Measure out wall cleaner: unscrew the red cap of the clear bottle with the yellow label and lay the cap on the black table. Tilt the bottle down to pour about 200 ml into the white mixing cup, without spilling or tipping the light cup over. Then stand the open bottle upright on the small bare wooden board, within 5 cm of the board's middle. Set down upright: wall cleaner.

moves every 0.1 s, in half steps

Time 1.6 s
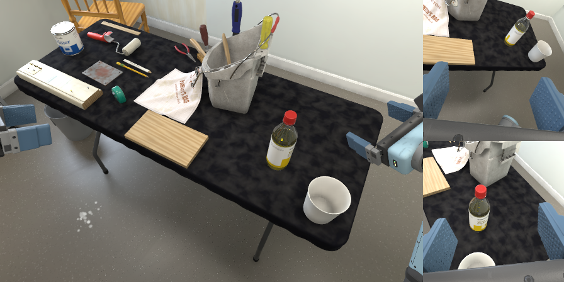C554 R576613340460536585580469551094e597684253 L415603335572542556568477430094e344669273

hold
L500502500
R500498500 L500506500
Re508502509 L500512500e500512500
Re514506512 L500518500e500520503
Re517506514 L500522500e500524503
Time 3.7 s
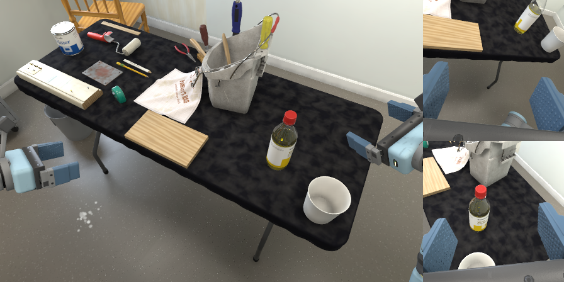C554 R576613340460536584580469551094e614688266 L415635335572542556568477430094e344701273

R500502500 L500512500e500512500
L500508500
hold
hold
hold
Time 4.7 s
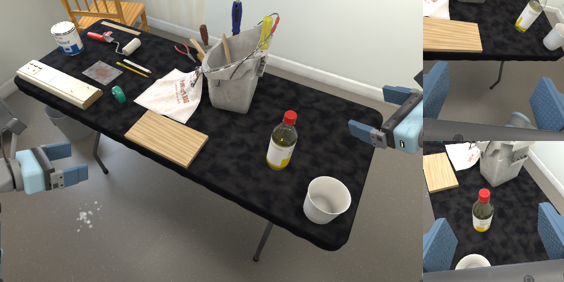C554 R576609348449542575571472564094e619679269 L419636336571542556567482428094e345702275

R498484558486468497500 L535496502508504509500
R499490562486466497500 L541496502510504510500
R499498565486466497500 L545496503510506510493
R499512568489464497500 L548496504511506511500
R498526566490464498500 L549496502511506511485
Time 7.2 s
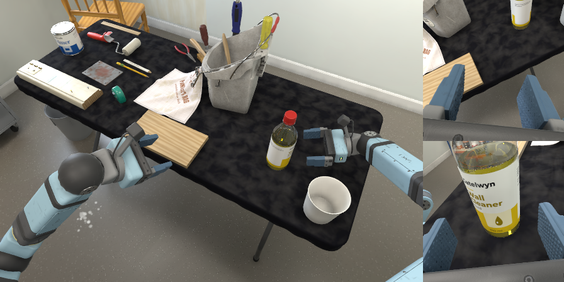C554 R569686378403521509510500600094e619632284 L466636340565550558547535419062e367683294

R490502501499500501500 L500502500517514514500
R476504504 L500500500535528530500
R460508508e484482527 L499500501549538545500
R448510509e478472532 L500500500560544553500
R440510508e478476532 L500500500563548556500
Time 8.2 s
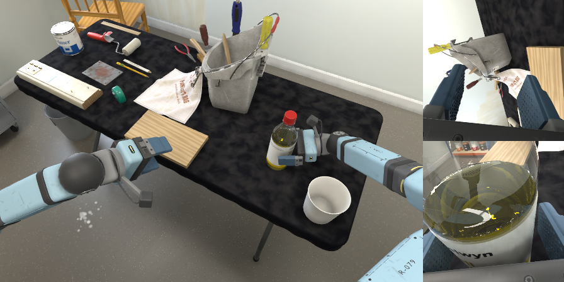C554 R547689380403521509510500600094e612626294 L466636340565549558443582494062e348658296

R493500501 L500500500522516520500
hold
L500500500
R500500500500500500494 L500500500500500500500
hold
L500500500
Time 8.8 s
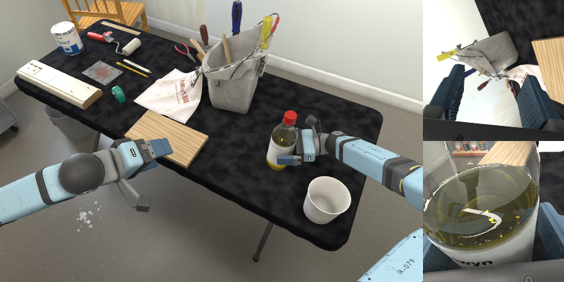C554 R547689381403521509510500600088e612626294 L466637340565549558438579502062e347655295

R501500499500500500494
hold
R500500500500500500494
hold
R500500500500500500494
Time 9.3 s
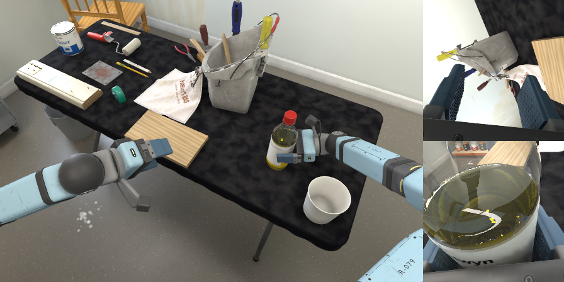C554 R547689380403521509510500600076e612626294 L466637340565549558438579502062e347655295

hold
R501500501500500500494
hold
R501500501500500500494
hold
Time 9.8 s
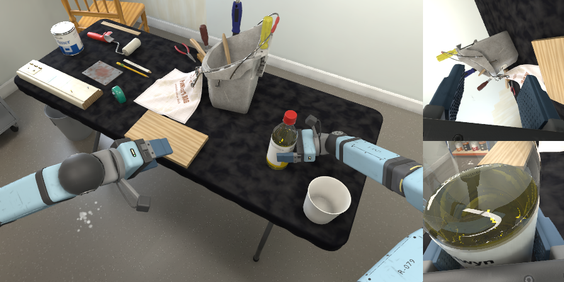C554 R547689380403521509509500600071e612626294 L466637340565549558438579502062e347655295

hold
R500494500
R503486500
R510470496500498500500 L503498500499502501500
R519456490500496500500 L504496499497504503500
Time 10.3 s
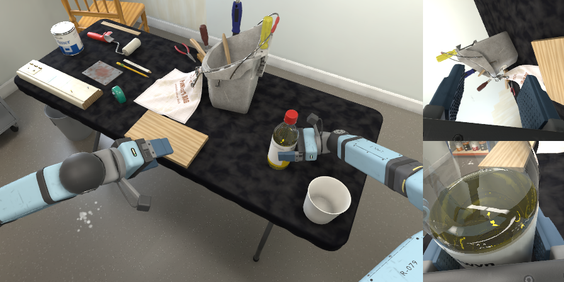C554 R548686380403521509509500600072e613625292 L467637340565550558438578502062e347654296

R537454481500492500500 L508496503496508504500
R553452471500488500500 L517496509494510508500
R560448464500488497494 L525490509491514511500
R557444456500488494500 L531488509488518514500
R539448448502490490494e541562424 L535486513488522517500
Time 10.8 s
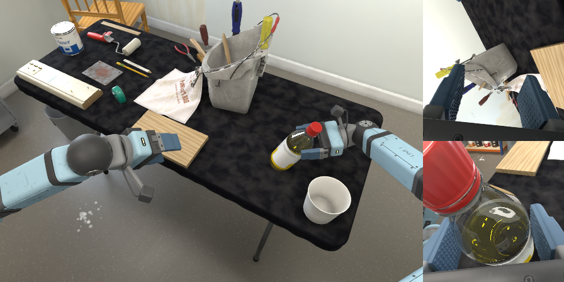C554 R561672372403523500500500600078e621628279 L472634342566559546432573504062e353648299

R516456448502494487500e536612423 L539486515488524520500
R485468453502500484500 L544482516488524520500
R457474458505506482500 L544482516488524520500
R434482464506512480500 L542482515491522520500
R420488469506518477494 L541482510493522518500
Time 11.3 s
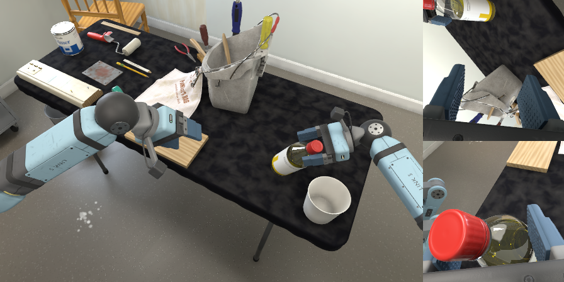C554 R555663360408539504502496600071e626658263 L483630346561575524421560514062e370637303

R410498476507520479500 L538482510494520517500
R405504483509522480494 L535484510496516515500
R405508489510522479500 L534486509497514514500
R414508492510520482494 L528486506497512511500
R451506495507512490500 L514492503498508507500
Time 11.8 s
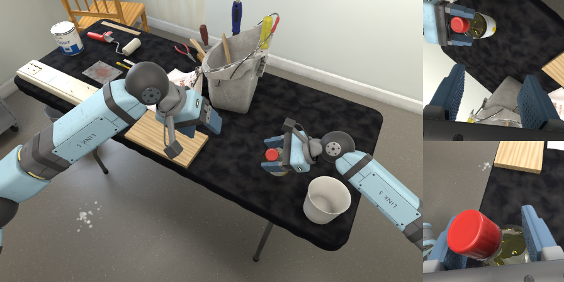C554 R530664355420554526521485597060e627652264 L493626349552585511416549524062e387628304

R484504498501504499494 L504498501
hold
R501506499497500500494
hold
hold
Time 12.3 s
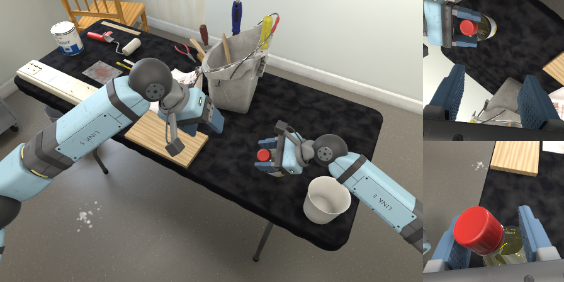C554 R528664355421554529522481596055e627651264 L494625349552585510416548525062e388627304

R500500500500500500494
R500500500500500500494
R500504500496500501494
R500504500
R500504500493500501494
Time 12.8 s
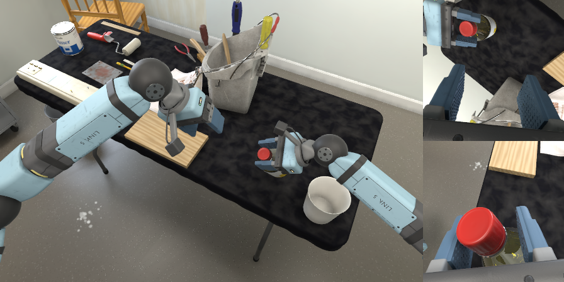C554 R528663355422554530522478595050e627651264 L494625349552585510416548525062e388627304

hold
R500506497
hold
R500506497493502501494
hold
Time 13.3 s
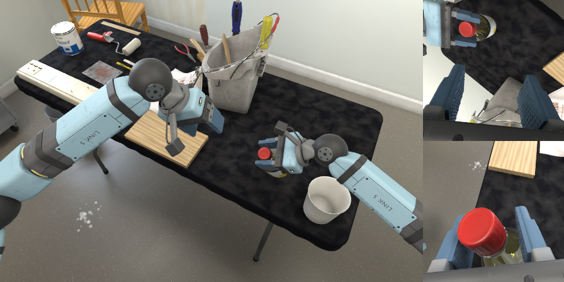C554 R528663355422554531522477595048e627652264 L494625349552585510416548525062e388627304

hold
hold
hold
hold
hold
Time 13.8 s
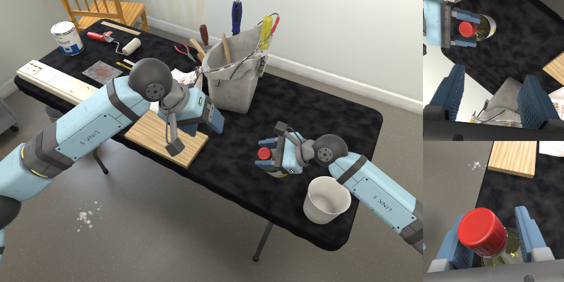C554 R528663355422554531522477595048e627652264 L494625349552585510416548525062e388627304

hold
hold
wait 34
R504504501490500504510
R510502507490498504506
R517498514490498507500
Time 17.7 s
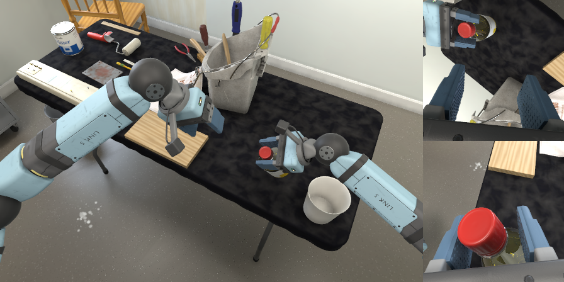C554 R529663356421554529521479595054e627651264 L494625349552585510416548525062e388627304

R524492522491496508500
R529490524493492510500
R529490524493490510500
R531492526493490513500
R531494526493488515504
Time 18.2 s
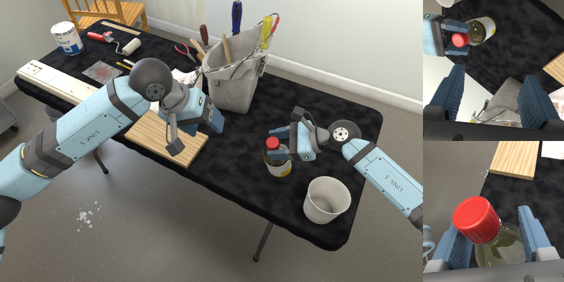C554 R537660362414547520516488598054e626646267 L494625349552585510416548525062e388627304

R531496526491486517500
R531496526491484517518
R529498524491484520500
R529498524491482523517
R528500523490482521500
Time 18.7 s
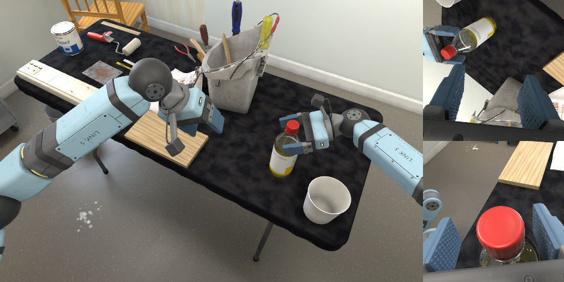C554 R545659369405532502502498600089e623629275 L494625349552585510416548525062e388627304

R524500519491484520505
R517500514493488515500
R510500510496492510500
R504500504
hold
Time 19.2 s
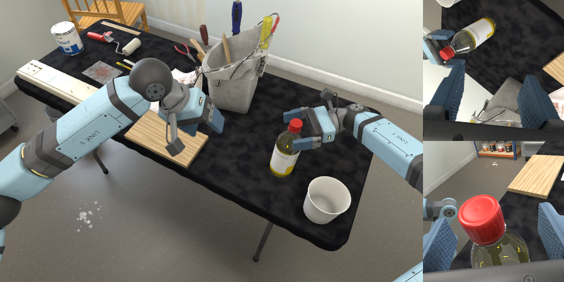C554 R549659373402520491491503600094e618624283 L494625349552585510416548525062e388627304

hold
hold
hold
hold
hold
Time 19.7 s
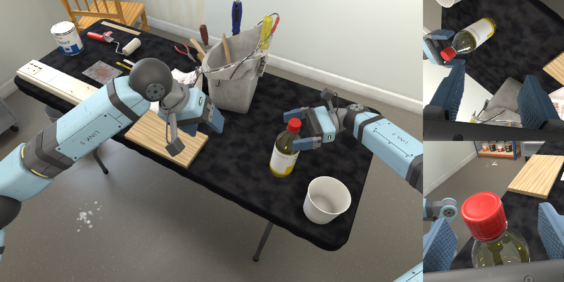C554 R550660373402520491492503600094e618624283 L494625349552585510416548525062e388627304

hold
hold
hold
hold
hold
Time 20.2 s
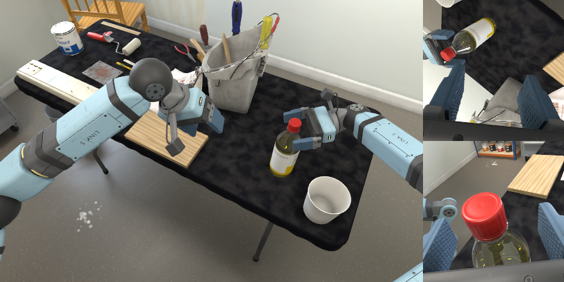C554 R550660373402520491492503600094e618624283 L494625349552585510416548525062e388627304

hold
hold
hold
hold
hold
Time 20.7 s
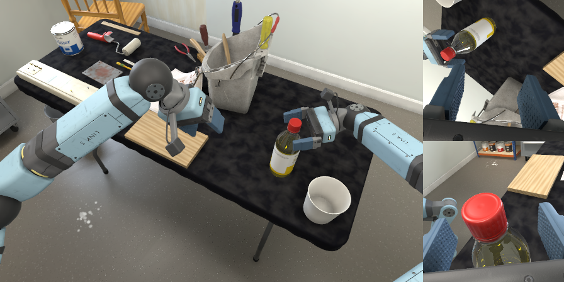C554 R550660373402520491492503600094e618624283 L494625349552585510416548525062e388627304

hold
hold
R503508500
R506518500
R507534499503500500500
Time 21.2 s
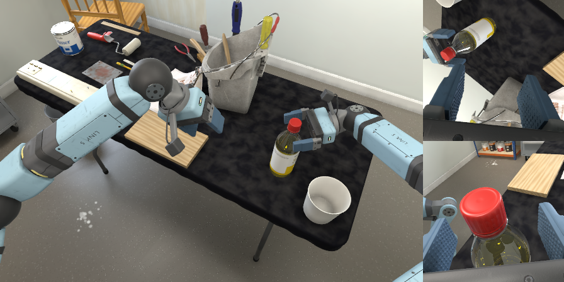C554 R550661373402520491492502600094e618624284 L494625349552585510416548525062e388627304

R507548499504500499500
R506562500
R503570500
R500574500
R497572500
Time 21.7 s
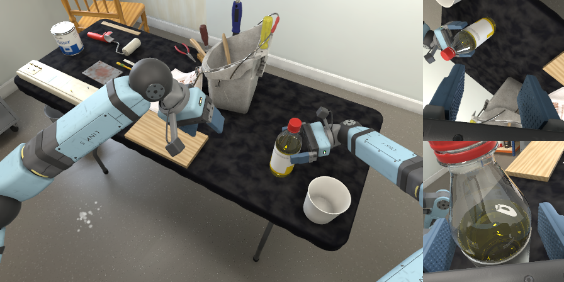C554 R551679373403521492492501600094e616626288 L494625349552585510416548525062e388627304

R493560498e484500527
R490544498e483492525
R490526498e487492518
R493512498
hold
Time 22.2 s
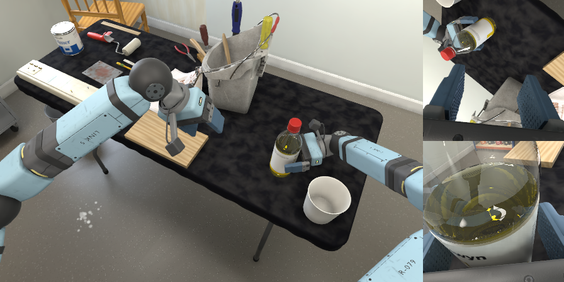C554 R549689372403521492492501600094e612626294 L494625349552585510416548525062e388627304

hold
R499500501500500500494
hold
hold
R501500499500500500494
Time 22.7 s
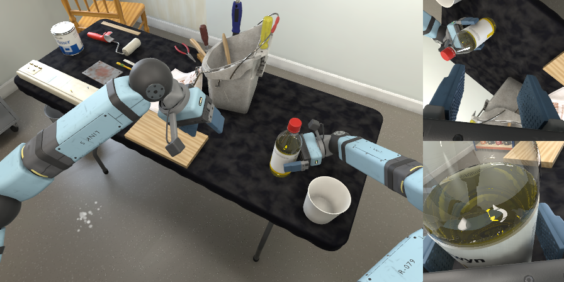C554 R549689373403521492492501600088e612626294 L494625349552585510416548525062e388627304

hold
R500500500500500500494
hold
R500500500500500500494
hold
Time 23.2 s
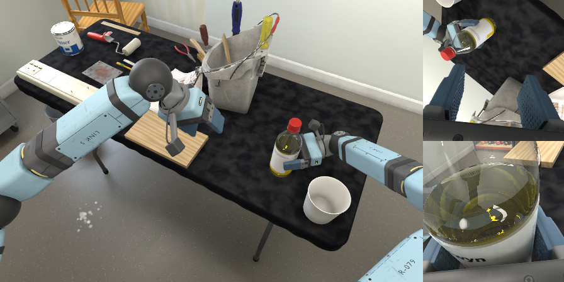C554 R549689373403521492492500600073e612626294 L494625349552585510416548525062e388627304

R500500500500500500494
hold
R500500500500500500494
hold
hold
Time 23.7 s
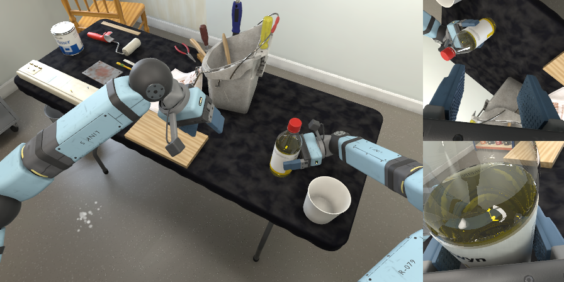C554 R549689372402521492492500600072e612626294 L494625349552585510416548525062e388627304

R500494500
R499484501
R493464501500504500500 L500500500
R486446503501508499500 L500498503
R476434501501514496500 L501498504
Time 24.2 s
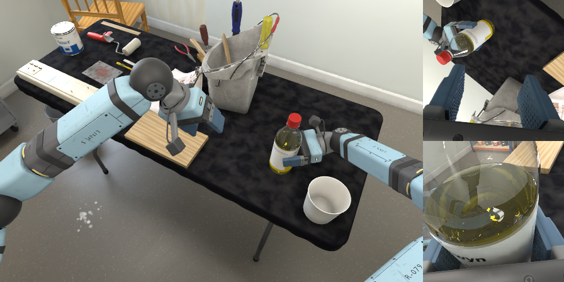C554 R547683373402522495495500600072e614625290 L494625350552585510416548525062e389627304

R466428502503520494500 L503500509
R456432498504526490500 L503500511499500501500
R449444494506528486500 L501500513
R448458489507526482500e513488465 L501500513500498500500
R449472485507524479500e503466475 L503502511500498500500
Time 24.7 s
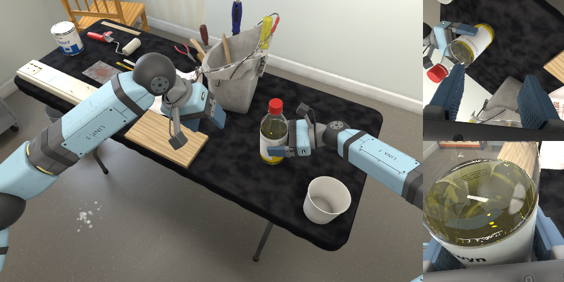C554 R535668372407533518518495598072e620623278 L495626353551585509416548525062e391626304

R451482481509524475500e495448483 L501500510
R454490478510522473500e485434493 L503500509
R454498475512518475500e473418501 L501500507
R458504474512516475500e462408507 L500500508499500501500
R464506477512514475500e456410509 L500500508
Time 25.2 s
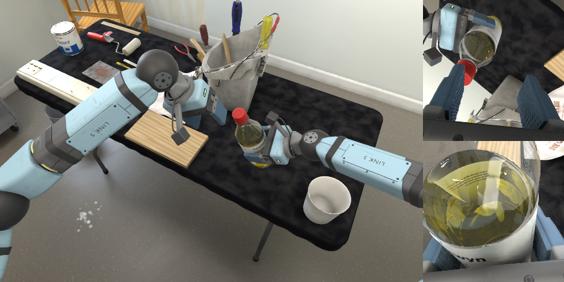C554 R522667366424551540534479592072e615603276 L495626356551586509415547524062e394626303

R471504478509512477500e455422511 L501500504
R478502483507508485500e462442509 L501500501
R487500490504504490500e473464507 L501498501
R496500496501502496500e487484504
L500500500
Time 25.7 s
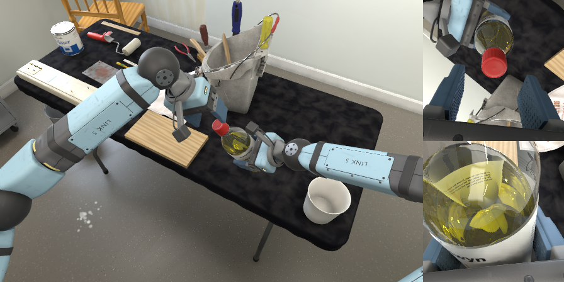C554 R517668363434558548537469588072e606589279 L496626357550586509415547524062e395625303

hold
hold
L504504499
L507512499500498500497
L513522499
